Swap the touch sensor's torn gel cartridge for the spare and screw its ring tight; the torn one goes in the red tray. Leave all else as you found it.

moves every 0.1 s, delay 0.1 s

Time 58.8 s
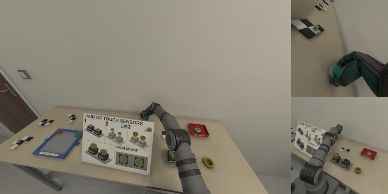C533 R501662408500600501429500571035t513514604i518562605m503561605e540599317

R501485500500502500500i500493499m501495499
R501479499500502500500
R502475498500503500500
R508474493499503500500
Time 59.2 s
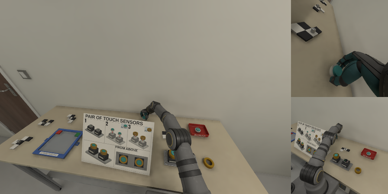C533 R501657408500600501431499572034t513515604i518562605m504561605e540596316

R517475486500503500500
R529480476500503500500
R538484466500503500500
R544487461t500513498
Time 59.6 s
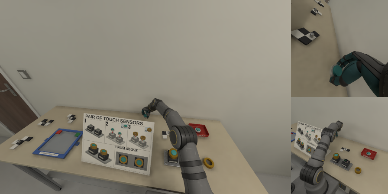C533 R507649403500600501434499575034t513514604i518562605m504561605e545582309

R546489459499502500500t501515497i499491498m500494498
R547489459499503500500t501516497i499490498
R546489458499503500500t501517497m500493498
R547489458499503500500
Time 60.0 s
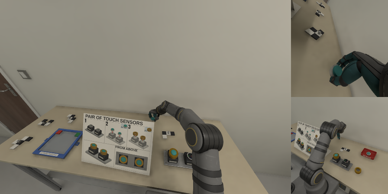C533 R523645389500600501436499577034t513515604i518562605m503561605e554569297

R547490459499502500500
R547490459499502500500
R546489459499502500500
R545489460499503500500
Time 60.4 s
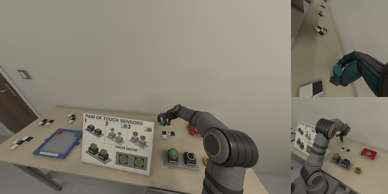C533 R538642375500600501439499579034t513515604i518562605m503561605e558561283

R544490462499503500500
R537492469
R528493476499501500500
R516496486
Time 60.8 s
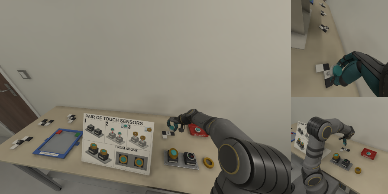C533 R552638363500600500441500581034t513515604i518562605m503561605e557557274

R508498494t501514498i499492499m500494499
R503499499500500500500t501512498i499493499m500495499
hold
hold
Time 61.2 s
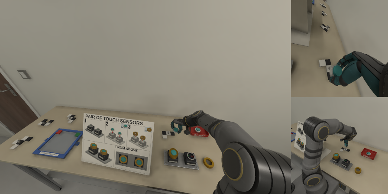C533 R555638360500600500442500581034t513515605i517562605m503561605e557556272

Rt500512498 B499500500
B493496500
B480489500
R501499498 B466481500
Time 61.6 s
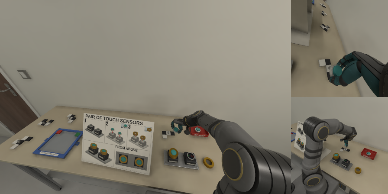C533 R555638360500600500442500581034t513515605i517562605m503561605e558556270

B456475499
B450472499
B449472499
B453474500
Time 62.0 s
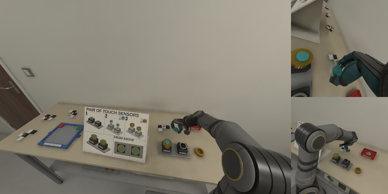C533 R555638360500600500442500581034t513515605i517562605m503561605e558556269

B461478500
B474485500
B488493500
hold
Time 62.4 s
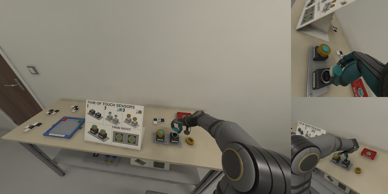C533 R555637361500600501442499581034t513515605i517562605m503561605e557556274

hold
hold
hold
hold
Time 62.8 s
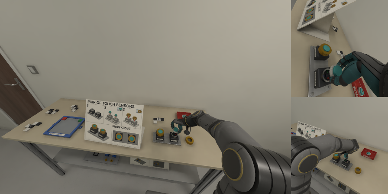C533 R555638360500600500442500581034t513515605i517562605m503561605e557556272

hold
R500514501
R500526501
R500525501
R500514500
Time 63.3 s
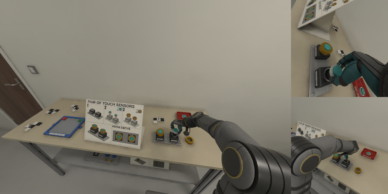C533 R555643360500600500442500581034t513515605i517562605m503561605e559557275

Rt499512498i500493499
hold
hold
R501500501
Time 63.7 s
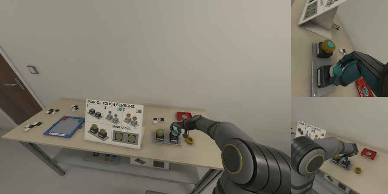C533 R555645360500600500442500581034t513515604i518562606m503561605e560558275

R501501501
R500503500
R500504500
R500505500
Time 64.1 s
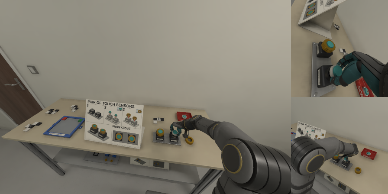C533 R555646360500600500442500581034t512515604i518562606m503561605e560558276

R501504500
R501504500
R501505500
hold
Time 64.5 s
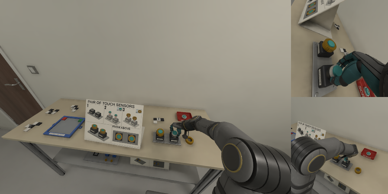C533 R555647360500600500442500581034t512515604i518562606m503561605e561558276

hold
hold
Rt500509499i500494499m501496499
R501500501500499500500t500503500i500498500m500499500
Rt500499500i500501500m500501500
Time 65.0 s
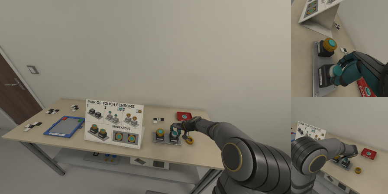C533 R555648360500600500442500581035t512514605i518562606m503561606e561558277

R501499500500498500500t500499500i500502500m500501500
R500498500500496500500t500499500i500502500m500502500
R500495500500492500500t500498500i500502500m500503500
R500491500500487500500t500495500i500506500m500507500
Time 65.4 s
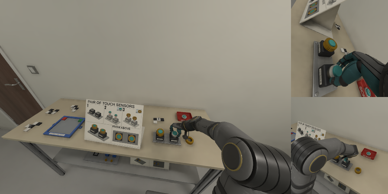C533 R555647360500600500439500579039t513513605i518564606m503563606e561558277

R501487500500483500500t500490500i500511500m500511500
R501483500500480500500t500487500i500513500m500514500
R502479501500479500500t500491500
R511480499499479500500
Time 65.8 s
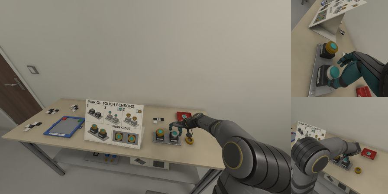C533 R555643360500600501424500565062t512502605i518576606m503576606e563559278

R524484498499480500500
R541493495500480500500
R553503494500480500500
R556518493500479500500
